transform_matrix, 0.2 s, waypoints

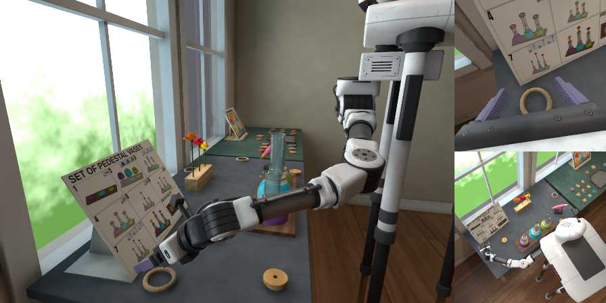R 631 603 853, 80 -1 -60, -2 -100 -1, 97. Base. Camera 232 1028 1255, 42 -87 -26, -90 -44 0
matrix: 0.596 -0.020 0.803 0.631 -0.017 -1.000 -0.013 0.603 0.803 -0.006 -0.596 0.853; gripper: 0.097
base: 0.000 0.000 0.000

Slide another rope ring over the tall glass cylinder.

matrix: 0.596 -0.020 0.803 0.629 -0.017 -1.000 -0.013 0.603 0.803 -0.006 -0.596 0.849; gripper: 0.105
